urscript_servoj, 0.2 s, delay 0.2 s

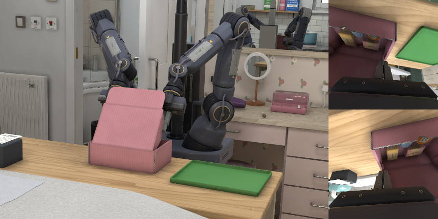R joints -23 12 9 122 -74 39 87, 464 -98 131, 68 -1 -74, 8 100 6, 2. L joints -60 12 -34 123 -66 30 82, 463 110 130, 68 1 -73, -9 99 -7, 2. Torso joints 434. Base. Camera 2134 716 567, -92 -33 -21, -34 94 3
servoj([-0.4025, 0.2105, 0.1638, 2.1297, -1.2846, 0.6827, 1.5228]) # right
rq_move(250) # right
servoj([-1.0449, 0.2176, -0.5873, 2.1461, -1.1491, 0.5237, 1.4295]) # left
rq_move(250) # left
set_torso([0.434])
set_base([0.000, 0.000, 0.0000])

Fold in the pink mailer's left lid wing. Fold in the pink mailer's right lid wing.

servoj([-0.4032, 0.2116, 0.1621, 2.1362, -1.3018, 0.6778, 1.5401]) # right
rq_move(181) # right
servoj([-1.0442, 0.2189, -0.5835, 2.1437, -1.1399, 0.5273, 1.4210]) # left
rq_move(254) # left
set_base([0.000, 0.000, 0.0001])
